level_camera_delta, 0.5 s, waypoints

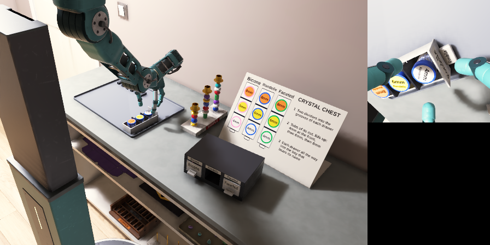R -122 801 1275, -13 98 -15, 97 10 -23, 73, tips 0 -45 152, 39 22 152, -39 22 153. Base. Camera 1728, 2 57 82, 100 -3 0

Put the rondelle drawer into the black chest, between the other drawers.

R501548501500502500499t500500500i500500500m500500500 B500500500
